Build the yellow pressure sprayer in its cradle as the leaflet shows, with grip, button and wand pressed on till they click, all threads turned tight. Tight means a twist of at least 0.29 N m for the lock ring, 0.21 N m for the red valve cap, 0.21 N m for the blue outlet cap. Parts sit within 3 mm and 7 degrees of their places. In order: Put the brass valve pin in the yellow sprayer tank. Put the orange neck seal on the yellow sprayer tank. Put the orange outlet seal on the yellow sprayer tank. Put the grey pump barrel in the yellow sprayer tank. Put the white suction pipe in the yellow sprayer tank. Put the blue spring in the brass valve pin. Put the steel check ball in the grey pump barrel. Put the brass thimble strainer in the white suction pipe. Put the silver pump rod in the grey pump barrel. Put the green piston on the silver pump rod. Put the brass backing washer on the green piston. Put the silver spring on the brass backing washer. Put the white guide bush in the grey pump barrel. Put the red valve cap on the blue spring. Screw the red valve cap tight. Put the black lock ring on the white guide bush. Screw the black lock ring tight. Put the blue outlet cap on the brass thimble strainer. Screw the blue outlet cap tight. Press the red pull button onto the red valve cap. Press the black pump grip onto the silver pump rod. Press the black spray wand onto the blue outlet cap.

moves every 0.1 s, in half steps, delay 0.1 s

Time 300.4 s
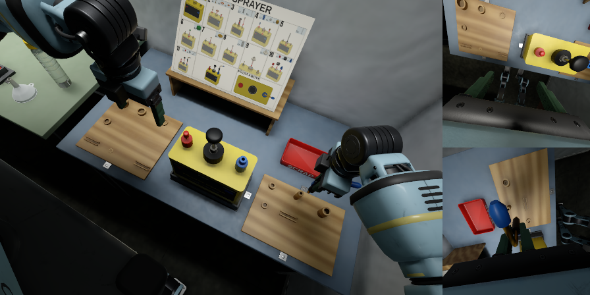C562 R571636304500600500455500410016e573580226 L459605333501600500590499455090e391566357

R418444524 L391490511e395508496
R420442522 L391488511e396508487
R418442524 L395494510e393512481
R418444524 L412504508
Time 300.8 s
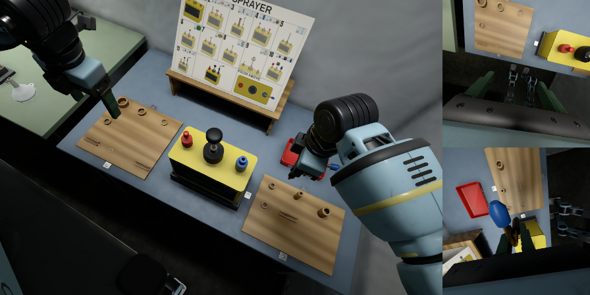C562 R553624309500600500455500410016e571574233 L436603336501600500590499455090e367567357

R420440525 L433512507
R420444522e474462546 L460524504500500503500
R423444522e470458547 L483528502
R431452520 L497520500
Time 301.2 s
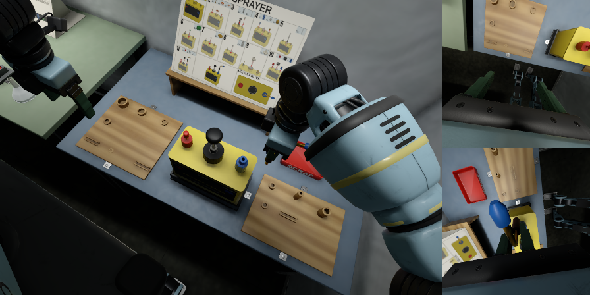C562 R535611314500600500456500410016e567567243 L423606337500600500589500455090e352571353

R441466519
R458494511
R474520507
R489532502
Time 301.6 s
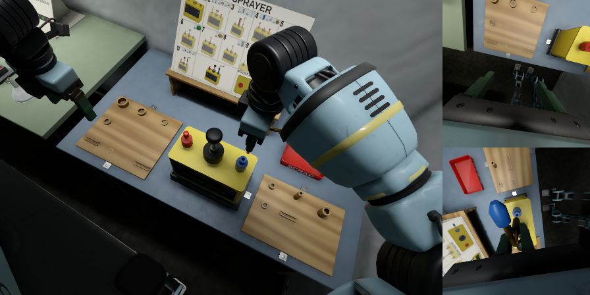C562 R524606318500600500456500410016e562562251 L423608337500600500589500455090e351572353

R496530501
R500518500
hold
hold
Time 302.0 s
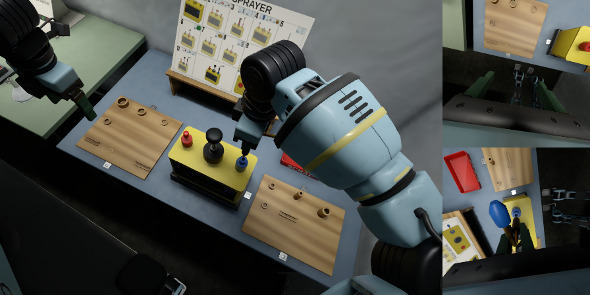C562 R523611318500600500456500410016e562565252 L423608337500600500590500455090e351572353

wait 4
R500502500
R500506500
R501510499
R501510499
R501510499
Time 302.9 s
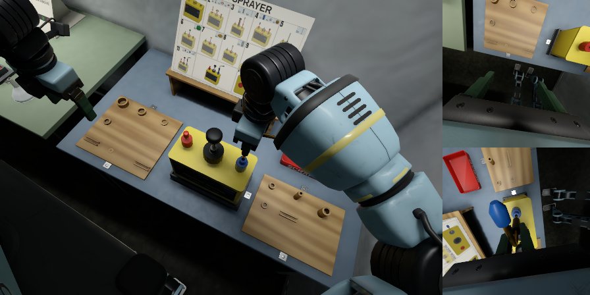C562 R523613318500600500456500410016e562565252 L423608337500600500590500455090e351572354

R500510500
R500510500
R500510500
R500510500
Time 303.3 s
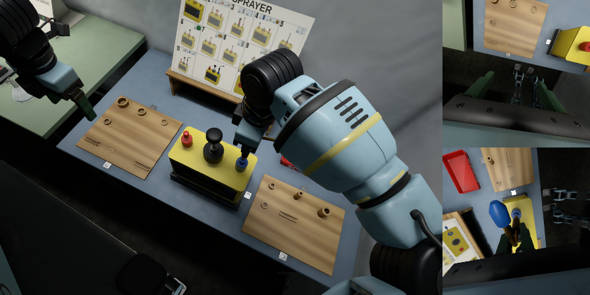C562 R523615318500600500456500410016e563566252 L423608337500600500590500455090e351572354

R500510500
R500510500
R500510500
R500508500
